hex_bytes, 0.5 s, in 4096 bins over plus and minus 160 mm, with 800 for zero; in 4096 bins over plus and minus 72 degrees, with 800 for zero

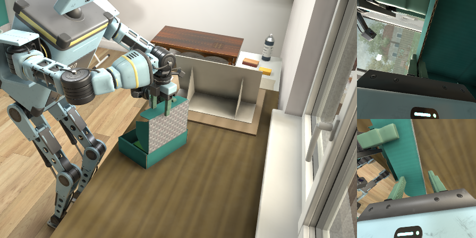R -18 757 1180, 0 100 0, 74 0 -67, 60. L 30 773 1269, 74 -12 -66, 9 99 -9, 2. Base. Camera 1002, 4 56 83, 100 -7 0

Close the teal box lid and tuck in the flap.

80E80C84C800800800754806821806875806802FFF800800800
